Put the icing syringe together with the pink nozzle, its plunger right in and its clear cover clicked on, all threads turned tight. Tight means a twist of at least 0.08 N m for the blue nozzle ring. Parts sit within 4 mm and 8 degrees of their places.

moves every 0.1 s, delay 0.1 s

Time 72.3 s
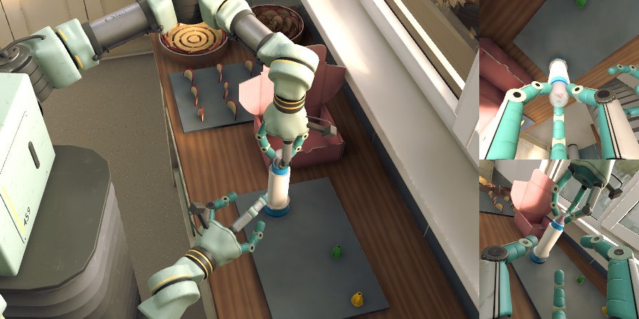C548 R509731428559506581581500441076t500454647i540523647m461523647e431756332 L525721455497600500507500400026t500521646i519490646m483489646e477656504

L499514499
L499518500
L499518500
L499515500
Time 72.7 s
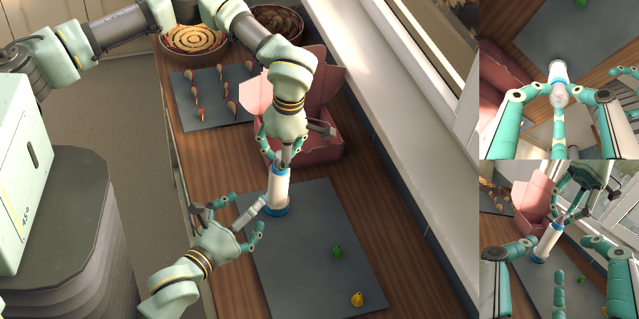C548 R508730427559506581581500441076t500454647i540523647m461523647e431756332 L525722455497600499507500400025t500521645i518490645m482490646e477657504

L499509501
L499503501
L499499501
L499496500
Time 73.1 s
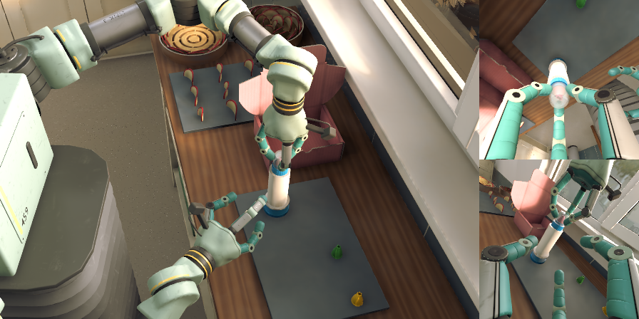C548 R508730427558506581581500441076t500454647i540523647m461523647e431755332 L525722455497600499507499400025t500520645i518489645m482490645e477657504

L499494500
L498493500500500500500
L498493500
hold
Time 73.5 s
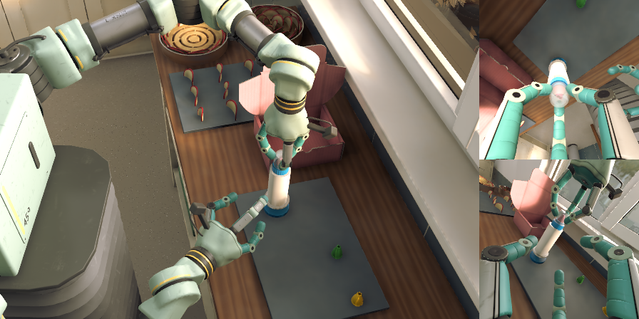C548 R509731427559506581581500441076t500454647i540523647m461523647e431756332 L525721455496600500507500400026t500521646i518490645m482490646e477656504

hold
hold
hold
L499500499
L499502499
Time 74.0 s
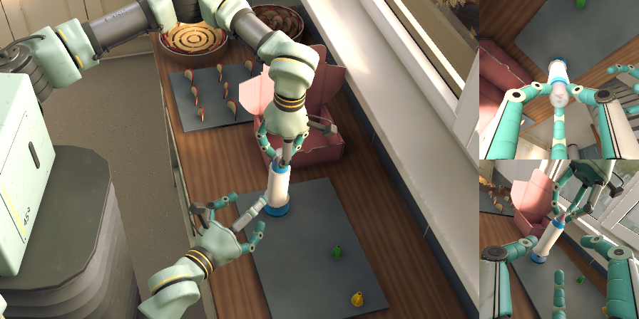C548 R509731427559506581581500441076t500454647i540523647m461523647e431756332 L525720455497600499507500400026t500521646i518490645m482490646e477655504

L499503499
L499503499
L499502500
hold
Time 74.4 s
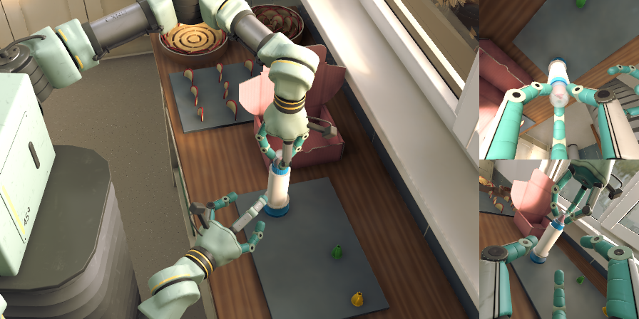C548 R509731428559506581581500441076t500454647i540523647m461523647e431756332 L525722455496600499507500400026t500521646i518490645m482490646e477656504

hold
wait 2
Lt500489496i487508494m514507494
L499499499500499500500t500501500i499500500m501500500
L499499499500498500500t500502500i501499500m499499500
